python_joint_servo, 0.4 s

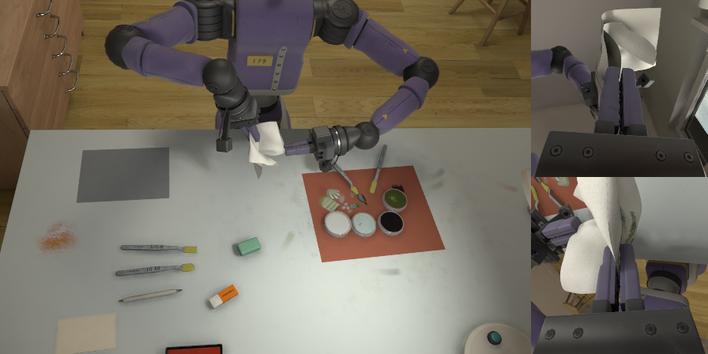R joints 118 46 -90 108 -66 75 73, 371 -61 180, 7 41 -91, -15 -90 -42, 2. L joints 81 60 -89 112 -4 29 68, 377 24 138, 15 -99 -7, 98 14 14, 1. Torso joints 243. Camera 983 -156 958, -54 12 -83, 8 99 9
right.servo_j([2.060, 0.805, -1.569, 1.887, -1.156, 1.312, 1.269])
right.gripper.move(0.002)
left.servo_j([1.418, 1.046, -1.561, 1.947, -0.064, 0.502, 1.179])
left.gripper.move(0.001)
torso.move(0.243)

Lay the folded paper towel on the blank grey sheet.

right.servo_j([2.060, 0.807, -1.567, 1.888, -1.154, 1.310, 1.268])
right.gripper.move(0.000)
left.servo_j([1.736, 1.130, -1.786, 2.061, -0.254, 0.445, 1.483])
left.gripper.move(0.030)
